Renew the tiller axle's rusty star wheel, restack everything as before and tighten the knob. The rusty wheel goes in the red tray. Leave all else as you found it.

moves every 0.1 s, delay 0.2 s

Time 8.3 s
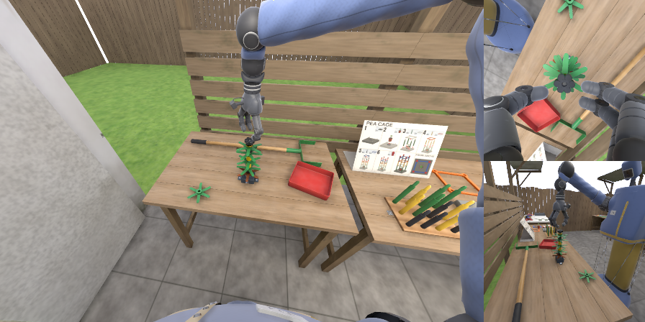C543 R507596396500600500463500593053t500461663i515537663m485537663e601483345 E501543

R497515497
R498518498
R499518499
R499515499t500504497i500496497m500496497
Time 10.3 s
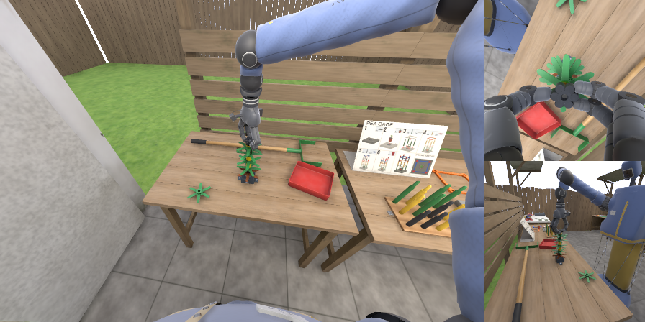C543 R507608395500600500464500593032t500468660i515523660m485523660e600489349 E501543

R499499498500459500500e495489496
R500498498500449500500
R500498498500448500500
R500499499500448500500e494488495
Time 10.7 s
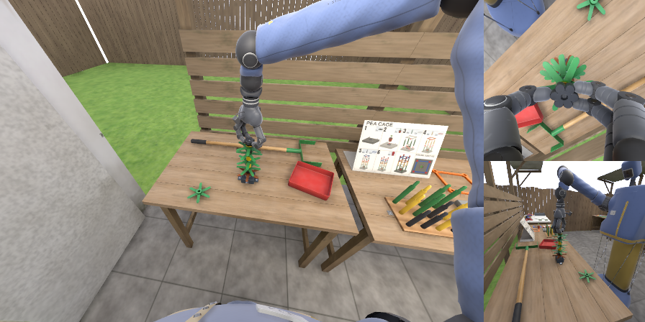C543 R507608395500600500429500571032t500468660i515523660m485523660e599487348 E501543

R500499499500449500500
R500498499500449500500e491486494
R500499499500448500500
R500498499500449500500e491486494
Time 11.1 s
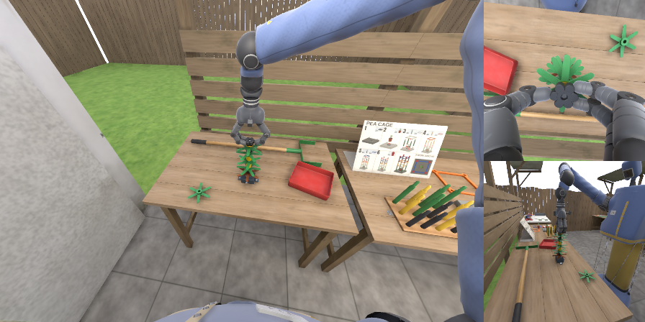C543 R507608396500600500400500503032t500468660i515523660m485523660e596481345 E501543

R499498500500449500500
R499499500500449500500e489486494
R499498500500450500500
R499498500500449500500e488487493
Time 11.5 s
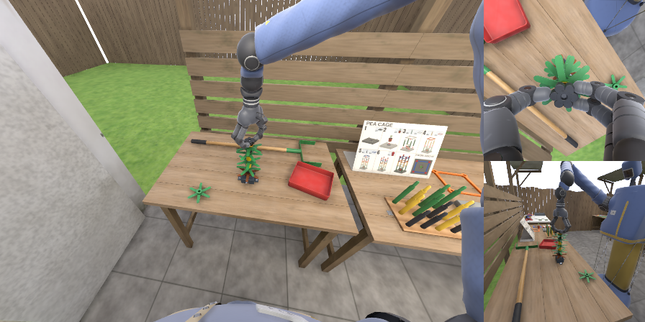C543 R507608396500600500425500434032t500468660i515523660m485523660e593475343 E501543

R499498500500449501500
R499498500500449501500e487486493
R498498500500450500500
R498498500500450500500
